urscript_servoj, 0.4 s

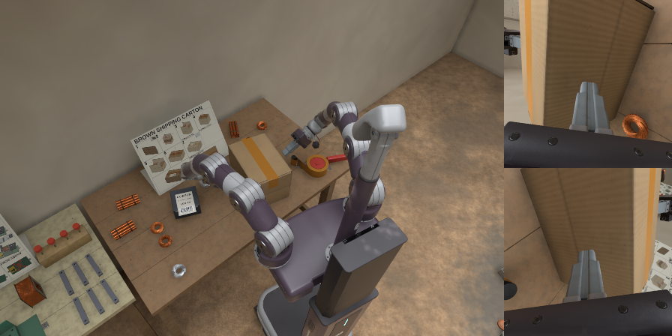R joints 17 55 20 70 -123 -70 125, 520 -147 153, 2 82 -58, 0 58 82, 0. L joints 15 54 27 62 -124 -72 129, 521 130 155, -3 -82 -57, 0 57 -82, 0. Torso joints 768. Base. Camera -430 518 1494, 55 -28 -78, -47 -88 -1
servoj([0.3011, 0.9679, 0.3539, 1.2178, -2.1476, -1.2135, 2.1749]) # right
rq_move(255) # right
servoj([0.2610, 0.9414, 0.4629, 1.0847, -2.1697, -1.2618, 2.2442]) # left
rq_move(255) # left
set_torso([0.768])
set_base([0.000, 0.000, 0.0000])

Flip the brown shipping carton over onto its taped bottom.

servoj([0.2691, 0.9880, 0.3705, 1.2165, -2.1134, -1.1791, 2.1535]) # right
rq_move(254) # right
servoj([0.2398, 0.9682, 0.4737, 1.0768, -2.1458, -1.2351, 2.2257]) # left
set_base([0.000, 0.000, 0.0001])
